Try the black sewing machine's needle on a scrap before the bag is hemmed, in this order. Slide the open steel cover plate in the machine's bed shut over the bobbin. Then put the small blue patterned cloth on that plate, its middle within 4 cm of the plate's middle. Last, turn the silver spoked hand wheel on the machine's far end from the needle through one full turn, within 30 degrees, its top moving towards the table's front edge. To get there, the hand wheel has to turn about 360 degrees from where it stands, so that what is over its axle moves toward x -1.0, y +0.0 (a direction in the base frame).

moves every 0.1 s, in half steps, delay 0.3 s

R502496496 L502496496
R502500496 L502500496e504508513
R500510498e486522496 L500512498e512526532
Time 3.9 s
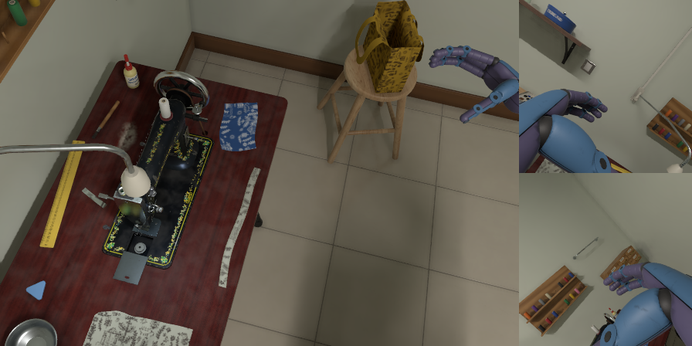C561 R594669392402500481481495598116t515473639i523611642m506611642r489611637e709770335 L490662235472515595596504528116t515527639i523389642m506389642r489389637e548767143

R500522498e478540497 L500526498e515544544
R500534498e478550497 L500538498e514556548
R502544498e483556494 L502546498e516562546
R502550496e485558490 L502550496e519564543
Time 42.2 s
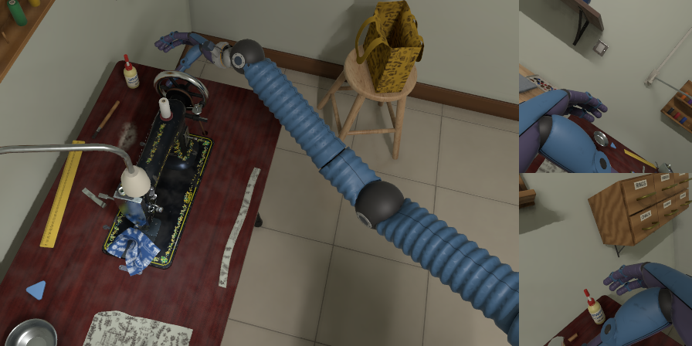C561 R450749470415547477474500597116t516476640i523611642m506611642r489612638e583755372 L490701235472515595596504528116t515527639i523389642m506389642r489389637e554814178

R538508485t499497498
R530514488t498496498
R521514491t497496498e522520503
R513512492t497497498
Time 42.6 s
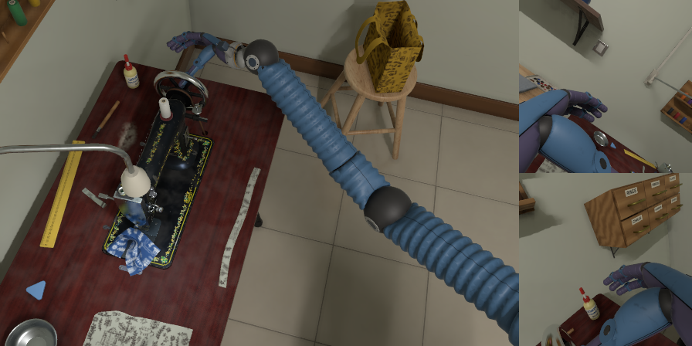C561 R458747468415547477474500597116t518474639i523611642m506611642r489612638e590763373 L490701235472515595596504528116t515527639i523389642m506389642r489389637e554814178

R509510493t498498499
R505504495
R504502497t498499499
hold
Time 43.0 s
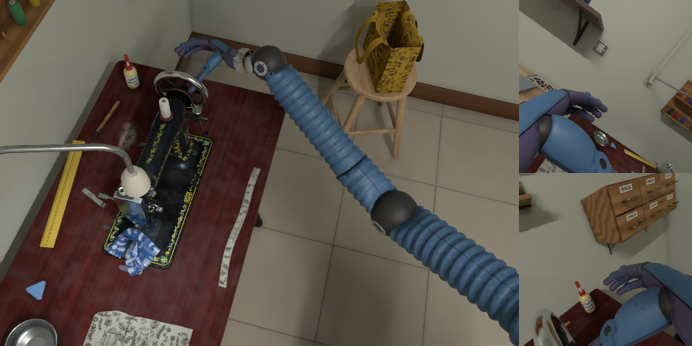C561 R462751467415547477474500596116t516471637i523611642m506611642r489612638e595768373 L490701235472515595596504528116t515527639i523389642m506389642r489389637e554815178

hold
hold
hold
hold
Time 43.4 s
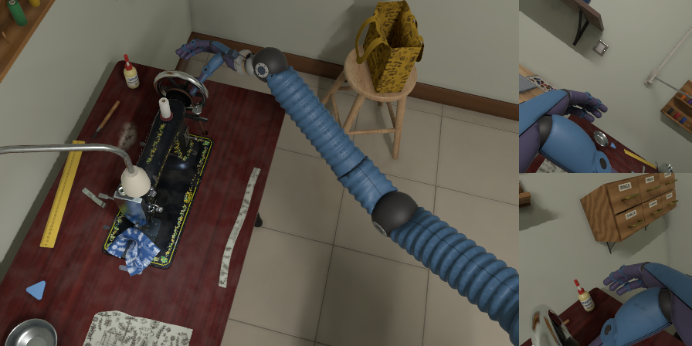C561 R463752467415547477474500596116t515471637i523611642m506611642r489612638e596769373 L490701235472515595596504528116t515527639i523389642m506389642r489389637e554814178

R502494496
hold
R500494496
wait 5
R504494499
R509492507t500499500
R516490518
R527488527
R539486527t500501501
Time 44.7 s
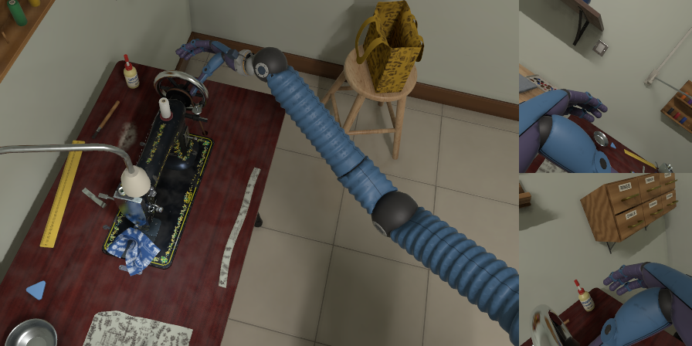C561 R463752467415547477474500596116t515471636i523611642m506611642r489612638e596769373 L490701235472515595596504528116t515527639i523389642m506389642r489389637e554814178

R560486519t500502502
R579488510
R584490504
R576492503
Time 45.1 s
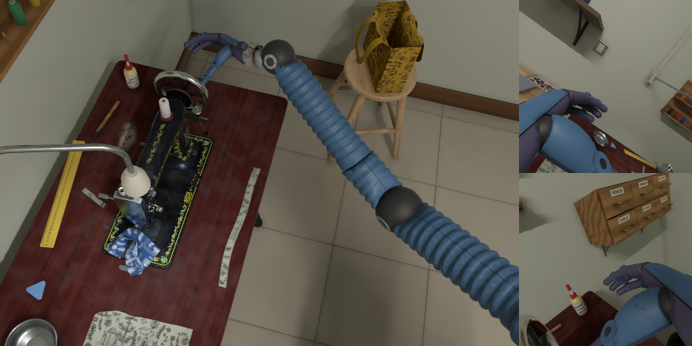C561 R470750473415547477474500596116t515471637i523611642m506611642r489612638e598768376 L490701235472515595596504528116t515527639i523389642m506389642r489389637e554814178

R558492503
R540494501
R522494499
hold
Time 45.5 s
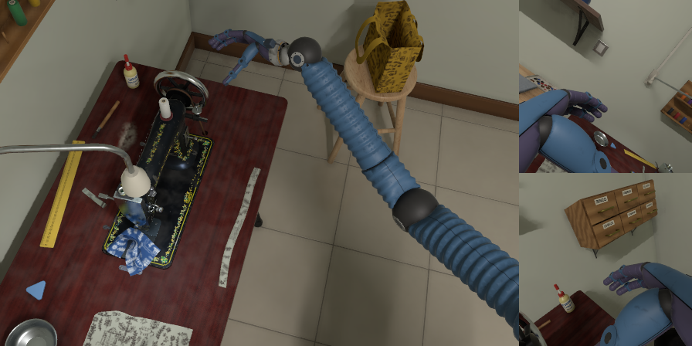C561 R486750475415547477474500597116t515473638i523611642m506611642r489612638e611774378 L490701235472515595596504528116t515527639i523389642m506389642r489389637e554814178

hold
R500494498
hold
hold
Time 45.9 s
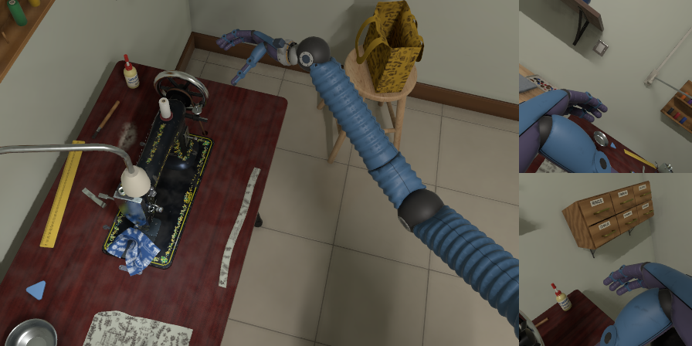C561 R490750475415547477474500596116t515473638i523611642m506611642r489612638e615776378 L490701235472515595596504528116t515527639i523389642m506389642r489389637e554814178

hold
hold
hold
hold
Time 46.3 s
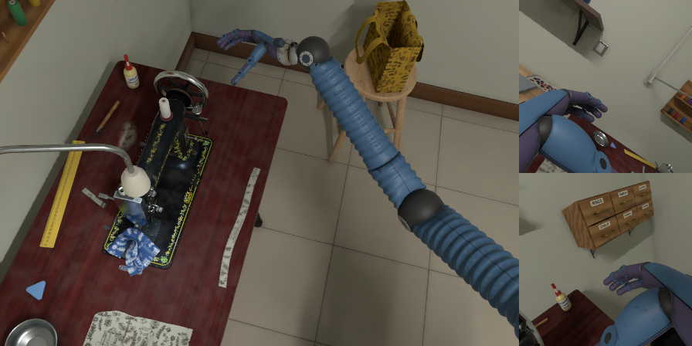C561 R490750475415547477474500596116t515473638i523611642m506611642r489612638e615776379 L490701236472515595596504528116t515527639i523389642m506389642r489389637e554814178

hold
hold
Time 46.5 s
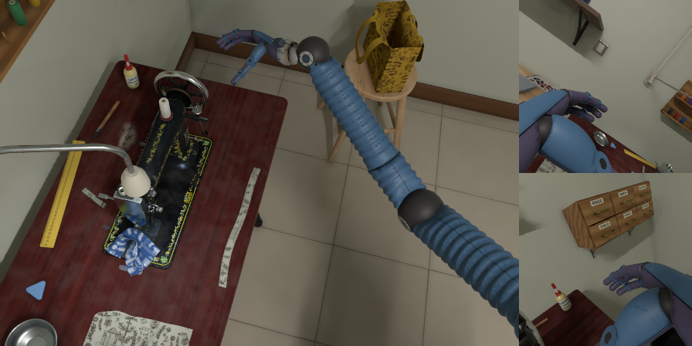C561 R490750475415547477474500596116t515473638i523611642m506611642r489612638e615776379 L490701236472515595596504528116t515527639i523389642m506389642r489389637e554814178

hold
hold
hold
hold
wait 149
done
